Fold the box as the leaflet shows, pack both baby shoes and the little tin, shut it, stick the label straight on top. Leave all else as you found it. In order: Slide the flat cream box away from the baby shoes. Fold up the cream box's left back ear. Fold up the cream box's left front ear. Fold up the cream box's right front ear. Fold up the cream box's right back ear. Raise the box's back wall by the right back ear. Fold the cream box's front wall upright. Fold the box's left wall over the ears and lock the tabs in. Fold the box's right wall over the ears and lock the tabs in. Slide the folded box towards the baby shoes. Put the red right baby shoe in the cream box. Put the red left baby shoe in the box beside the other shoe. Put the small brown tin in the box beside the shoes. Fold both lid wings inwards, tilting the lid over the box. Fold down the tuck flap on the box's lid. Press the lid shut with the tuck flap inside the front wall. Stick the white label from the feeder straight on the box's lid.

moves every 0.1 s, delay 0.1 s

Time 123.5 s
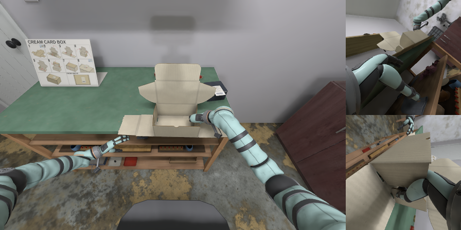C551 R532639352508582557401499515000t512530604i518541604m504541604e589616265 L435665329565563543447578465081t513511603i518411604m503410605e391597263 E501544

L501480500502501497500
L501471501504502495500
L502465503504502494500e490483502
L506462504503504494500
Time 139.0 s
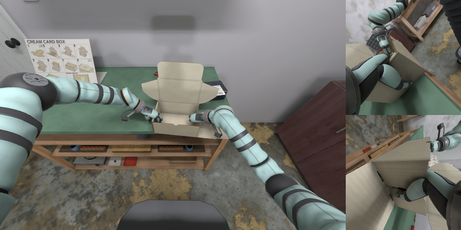C551 R532638351508582556401500515000t512530605i518542604m504540604e588616264 L480637346515599505402515513012t513478604i518453606m504452606e421551302 E501544

L498499499499500495500t503472488i498517491m500510495
hold
Lt503474488i498516491m501509496
L500499499500500499500
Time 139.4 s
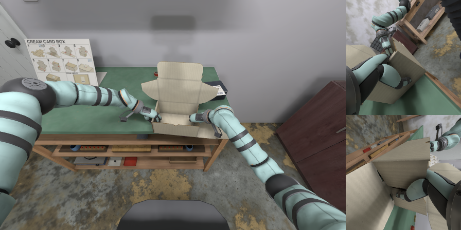C551 R532638351508582556401500515000t512530605i518542604m504540604e588616264 L480637346521598504403520513004t513472603i520456604m502455604e419554301 E501544

Rt500515494 Li497517491
hold
hold
L501499499501500504500
L501499499501500508500
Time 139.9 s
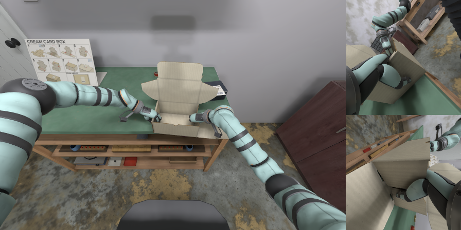C551 R532638351508582556401500515000t512530604i518542604m504540604e588616264 L480637346521598504403520513004t513472603i518456604m503455605e419554301 E501544

L502500499501499510500
L502500499502499512500
L502500498502500513500
L501501499501499513500
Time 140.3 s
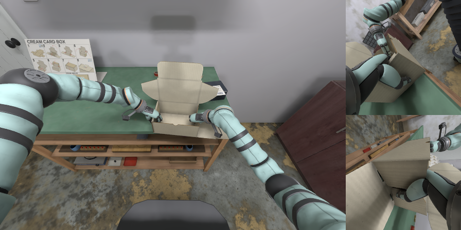C551 R532638351508582556401500515000t512530604i518542604m504540604e588616264 L480637346506600506401505512003t513472603i518456604m503456604e424548303 E501544

L501501499501499512500
L500500499502500510500
L499500499501500506500
hold
